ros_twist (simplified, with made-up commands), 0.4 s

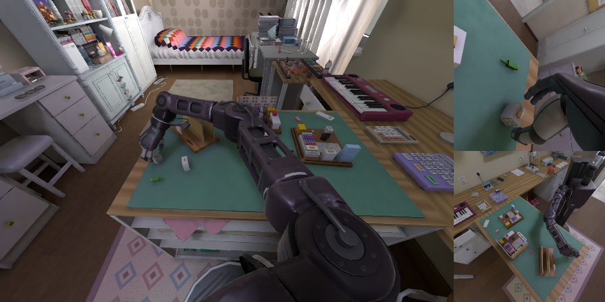R 584 -85 50, 29 16 -94, -47 88 0, 46, tips 13 10 104, 20 69 105, 5 69 105, -9 33 55, -18 33 50. Base. Head -38 46. Camera 104 -62 469, 55 -42 -72, -62 -79 -1

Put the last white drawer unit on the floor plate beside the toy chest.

twist: {linear: {x: 0.000, y: -0.001, z: -0.049}, angular: {x: 0.00, y: 0.00, z: 0.01}}
gripper: {position: 0.046}
thumb: {thumb_x: 0.000, thumb_y: 0.000, thumb_z: 0.000}
index: {index_x: 0.000, index_y: 0.000, index_z: 0.000}
middle: {middle_x: 0.000, middle_y: 0.000, middle_z: 0.000}
ring: {ring_x: 0.000, ring_y: 0.000, ring_z: 0.000}
little: {little_x: 0.000, little_y: 0.000, little_z: 0.000}
cmd_vel: {linear: {x: 0.000, y: 0.000}, angular: {z: 0.000}}
head: {pan: 0.00, tilt: 0.00}
